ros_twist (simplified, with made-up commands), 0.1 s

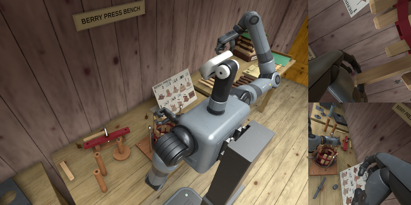R 305 -441 561, 1 0 -100, 62 78 0, 16, tips 17 24 107, 26 69 109, 6 44 75, -13 41 67. L 395 32 270, 51 84 -16, -85 48 -22, 10, tips 18 -27 108, 25 -63 109, 6 -45 64, -14 -43 56. Base. Camera -188 520 1057, 57 -49 -66, -66 -75 -1

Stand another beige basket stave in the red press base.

right_twist: {linear: {x: 0.000, y: 0.000, z: 0.000}, angular: {x: 0.00, y: 0.00, z: 0.00}}
right_gripper: {position: 0.016}
right_thumb: {thumb_x: 0.000, thumb_y: 0.000, thumb_z: 0.000}
right_index: {index_x: 0.000, index_y: 0.000, index_z: 0.000}
right_middle: {middle_x: 0.000, middle_y: 0.000, middle_z: 0.000}
right_ring: {ring_x: 0.000, ring_y: 0.000, ring_z: 0.000}
left_twist: {linear: {x: -0.001, y: 0.003, z: -0.107}, angular: {x: -0.18, y: 0.14, z: -0.04}}
left_gripper: {position: 0.000}
left_thumb: {thumb_x: 0.000, thumb_y: 0.000, thumb_z: 0.000}
left_index: {index_x: 0.000, index_y: 0.000, index_z: 0.000}
left_middle: {middle_x: 0.000, middle_y: 0.000, middle_z: 0.000}
left_ring: {ring_x: 0.000, ring_y: 0.000, ring_z: 0.000}
cmd_vel: {linear: {x: 0.000, y: 0.000}, angular: {z: 0.00}}
